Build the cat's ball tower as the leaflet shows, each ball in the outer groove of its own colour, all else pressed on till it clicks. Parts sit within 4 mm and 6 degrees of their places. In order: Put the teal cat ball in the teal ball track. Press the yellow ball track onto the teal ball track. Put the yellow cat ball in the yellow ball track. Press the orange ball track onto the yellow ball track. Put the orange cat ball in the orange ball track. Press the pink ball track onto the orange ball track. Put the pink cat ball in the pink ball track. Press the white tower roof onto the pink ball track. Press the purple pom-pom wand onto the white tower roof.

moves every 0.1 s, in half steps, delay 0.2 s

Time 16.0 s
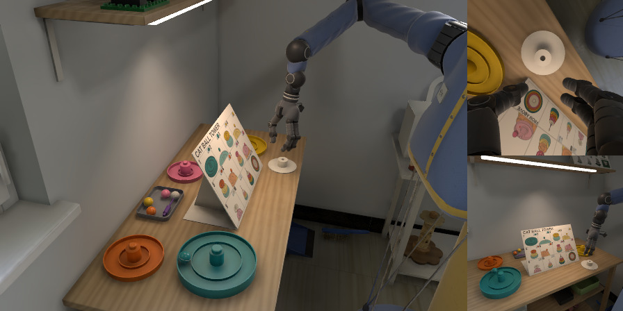C530 R547672585485598489556500417058t500459677i515540678m485539678e632553665

R438498587504488499500
R427496580504488499500
R423496573504488499500e452488488
R422500571504490499500e447482486
R428502563504492501500
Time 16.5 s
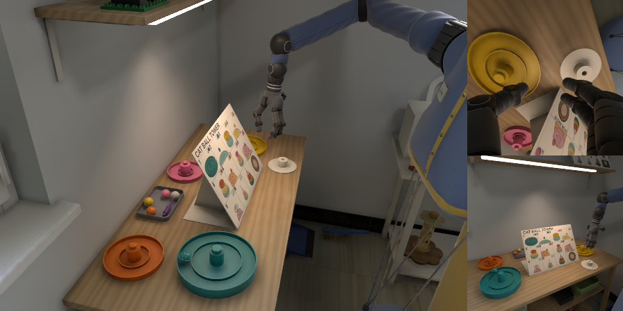C530 R533672610489599489566499425058t500459677i515540678m485539678e635553665

R440508553503492501500
R454514540503494501500
R471524526
R485522513
R494510502
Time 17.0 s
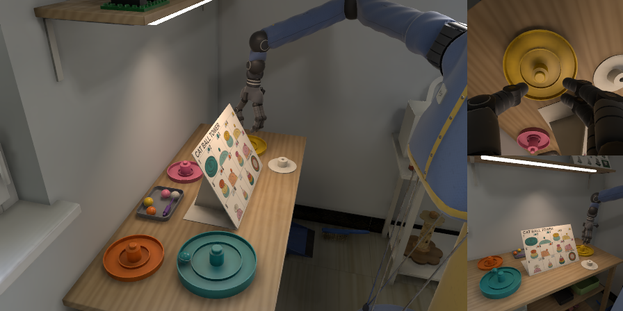C530 R516674626491599489572499431058t500459677i515540678m485539678e622551662

hold
hold
hold
hold
R503520497t500504500i500496500m500496500
